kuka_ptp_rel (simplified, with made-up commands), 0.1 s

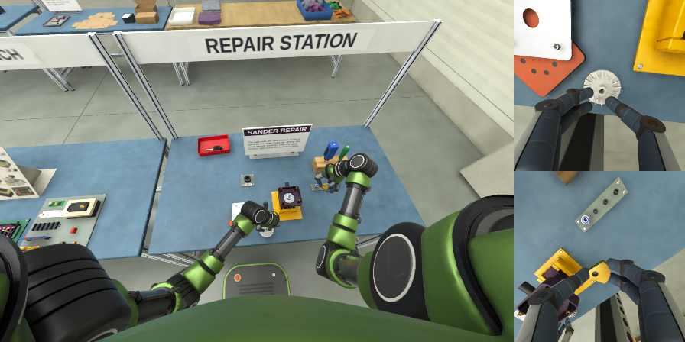R joints 28 4 105 39 -101 107, 471 -354 174, -1 -2 -100, -56 -83 2, 21, tips 0 -21 145, 12 18 146, -12 17 146. L joints -43 -7 97 28 -66 128, 330 -68 57, 0 5 -100, 2 -100 -5, 17, tips 0 18 146, 12 -17 147, -12 -17 146. Torso joints 813. Base. Head -4 58. Camera 102 -6 944, 53 -4 -85, -7 -100 0

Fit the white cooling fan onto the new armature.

R: GRIP(6.6)
L: PTP_REL {A1 -0.26, A2 0.36, A3 -1.70, A4 0.20, A5 1.30, A6 -0.46}
L: GRIP(17.8)
